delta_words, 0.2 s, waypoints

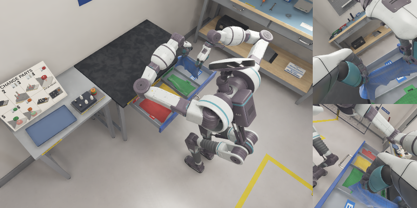R 435 1217 1156, -1 100 0, -66 -1 -75, 0, tips 19 52 153, 30 61 154, 5 61 154. L 313 1213 1267, 1 100 1, -66 1 -75, 0, tips 25 -57 152, 30 -75 152, 6 -61 155. Base. Camera 2158, 6 84 54, 100 -7 0

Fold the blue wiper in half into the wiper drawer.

R right 7 down 11 away 5 tipaway 0t506530487i498480491m501490495 L right 7 down 11 away 5 tipaway 0t500474488i499511496m500510495 B500500500
